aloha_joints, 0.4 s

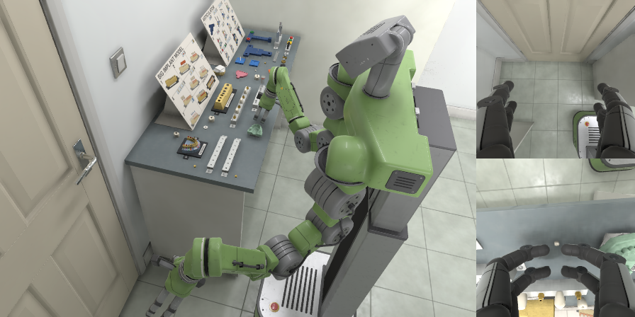R joints 50 -8 48 81 135 144 -10, 398 -501 21, 25 -1 -97, 4 100 0, 15, tips 18 -15 130, 18 16 131, -18 15 131, -18 -15 131. L joints 47 -10 72 79 127 165 162, 443 459 181, 46 0 -89, 0 -100 0, 126, tips 18 74 147, 18 -74 147, -18 -74 147, -18 74 147. Torso joints 623. Base. Camera 191 809 1085, 16 -68 -71, -97 -26 3
[0.817, -0.181, 1.249, 1.373, 2.221, 2.881, 2.834, 1.00, 0.018, 0.074, 0.147, 0.018, -0.074, 0.147, -0.018, -0.074, 0.147, -0.018, 0.074, 0.147, 0.874, -0.132, 0.833, 1.414, 2.356, 2.511, -0.166, 0.12, 0.018, -0.015, 0.130, 0.018, 0.016, 0.131, -0.018, 0.015, 0.131, -0.018, -0.015, 0.131, 0.623, 0.000, 0.000, 0.000]

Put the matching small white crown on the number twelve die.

[0.817, -0.182, 1.249, 1.373, 2.221, 2.881, 2.833, 1.00, 0.018, 0.074, 0.147, 0.018, -0.074, 0.147, -0.018, -0.074, 0.147, -0.018, 0.074, 0.147, 0.858, -0.119, 0.766, 1.438, 2.405, 2.432, -0.089, 0.12, 0.018, -0.015, 0.131, 0.018, 0.016, 0.131, -0.018, 0.015, 0.131, -0.018, -0.016, 0.131, 0.623, 0.000, 0.000, 0.000]
